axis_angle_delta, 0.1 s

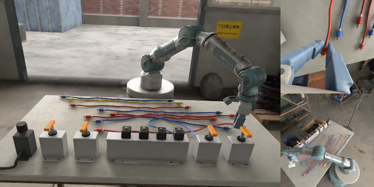R 595 366 871, -20 8 -98, -91 36 21, 13. Base. Camera 1417 -108 1369, -91 2 -40, 1 100 4

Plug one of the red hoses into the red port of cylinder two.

position: 0.7 -1.1 0.2; rotation: -0.10 -0.17 -0.98 10.2; gripper: 0.7
base: 0.0 0.0 0.0
